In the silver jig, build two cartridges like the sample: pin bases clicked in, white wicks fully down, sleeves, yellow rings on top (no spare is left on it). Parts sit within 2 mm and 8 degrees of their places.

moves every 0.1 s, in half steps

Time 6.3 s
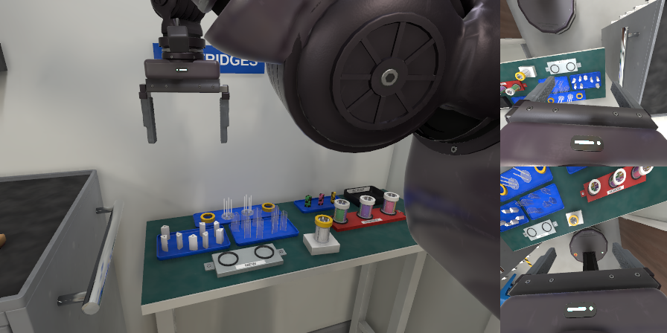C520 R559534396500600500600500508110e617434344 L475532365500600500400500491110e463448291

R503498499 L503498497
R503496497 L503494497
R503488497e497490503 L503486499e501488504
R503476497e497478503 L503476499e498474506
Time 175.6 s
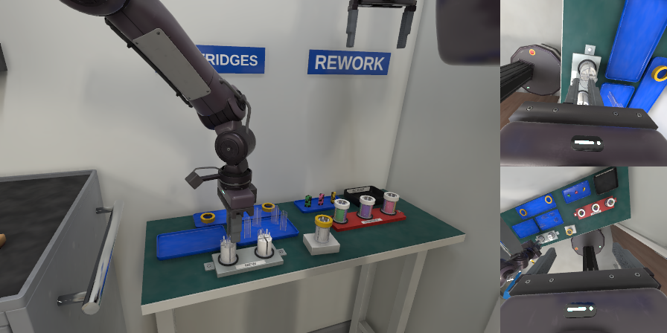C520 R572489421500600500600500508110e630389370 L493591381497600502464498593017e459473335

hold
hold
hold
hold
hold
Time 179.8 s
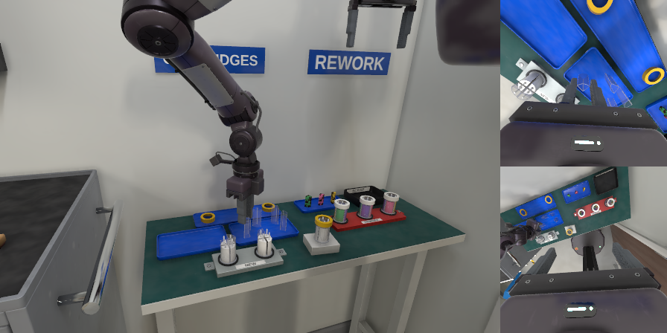C520 R572489422500600500600500508110e630389370 L499597410500600500549500587025e470483357

hold
L503498499
hold
L503496499
L501476498
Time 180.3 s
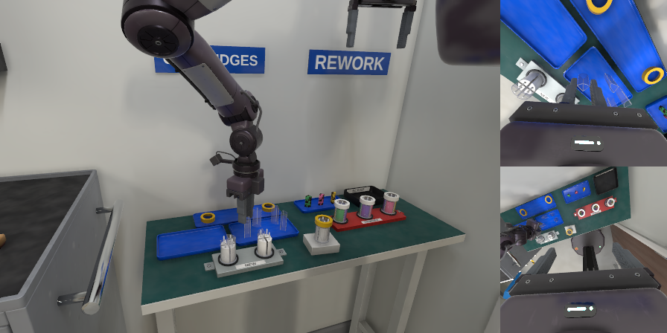C520 R572489422500600500600500508110e630389370 L499596410500600500549500587025e470483357

L501452496
L497426489
L489410476
L475422454502498492500
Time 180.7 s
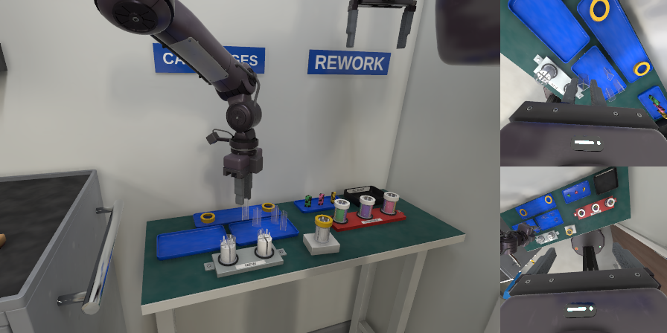C520 R572489422500600500600500508110e630389369 L497580407501600501549499587025e465476351

L463446432505496485500
L453470416503496482500
L453490416503498482500
L461506429504498487500
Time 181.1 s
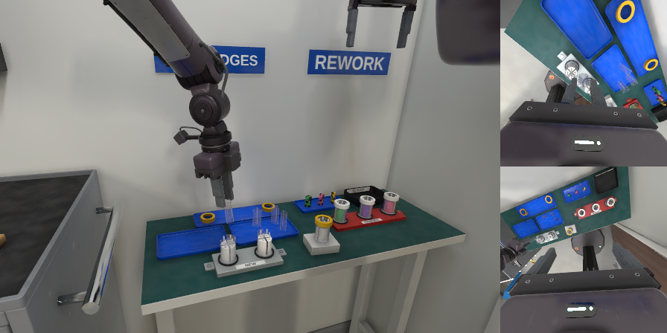C520 R572489421500600500600500508110e630389370 L486575389513599504546490588025e457464331

L472514447503498490500
L486518471502498494500
L495518488
L499512496
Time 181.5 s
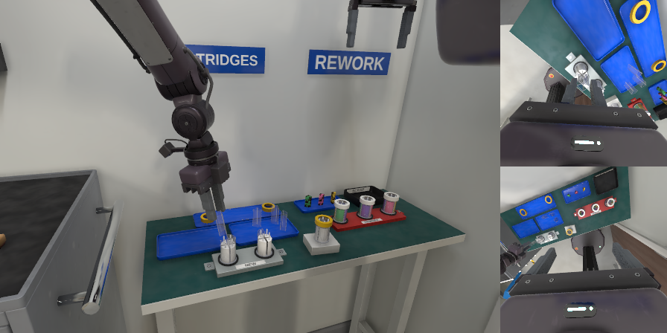C520 R572489422500600500600500508110e630389370 L483579384517598506544487589025e456461326

hold
hold
hold
hold
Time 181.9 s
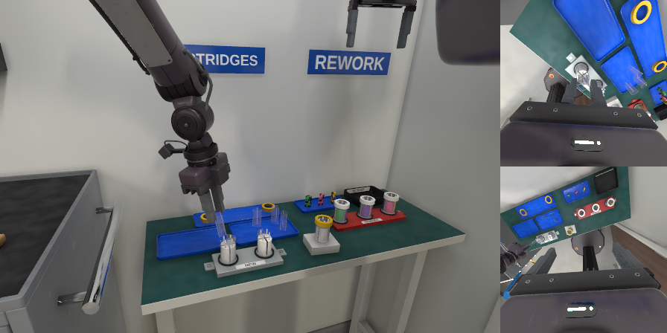C520 R572489421500600500600500508110e630389370 L483579384517598506544487589025e456461326

hold
hold
hold
L503502499
L503508499
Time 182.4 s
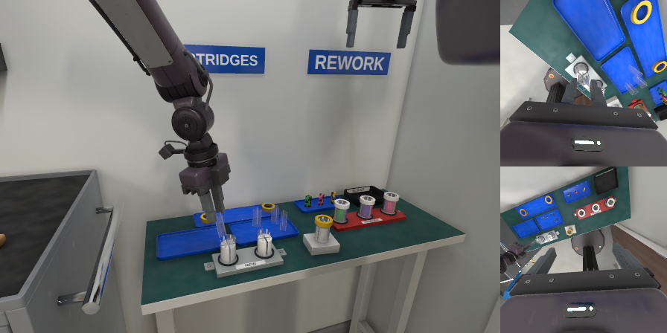C520 R572489422500600500600500508110e630389370 L483580384517598506544487589025e456461326

L503510499
L503508499
L503508497
L503508497
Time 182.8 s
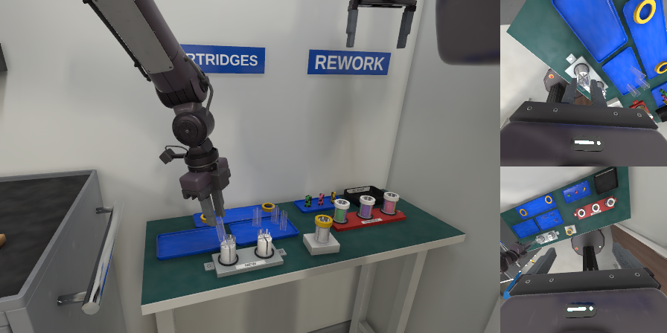C520 R572489422500600500600500508110e630389370 L484582384517598505544488589025e456462327

L503508497
L503506497
L503506497
L501506496
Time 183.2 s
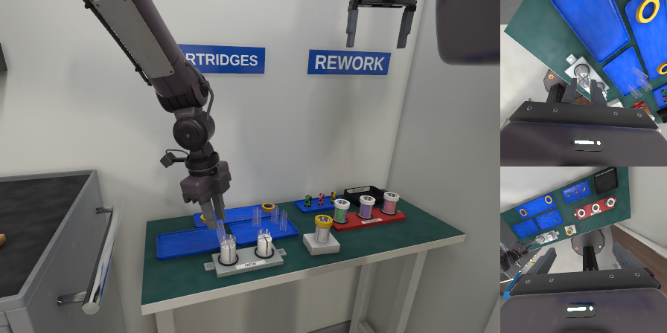C520 R572489421500600500600500508110e630389370 L484584384517598505544488589025e457463328

L501504498
L503502499
L504500499
L506498502
